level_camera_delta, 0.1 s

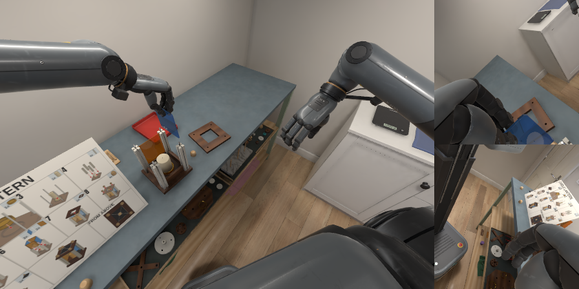R 263 399 362, 0 100 -1, -86 0 -50, 64, tips 17 6 124, 27 87 125, 6 87 125, -16 87 121. L -164 348 434, 4 100 5, -74 6 -67, 0, tips 17 -41 123, 24 -55 125, 6 -53 124, -13 -50 121. Base. Camera 643, 0 76 65, 100 0 0

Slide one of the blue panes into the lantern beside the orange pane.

R500500500500500500501t500499500i500500500m500500500r500500500 L498506498500501500500t504469485i499518491m500509495r500505498 B500500500
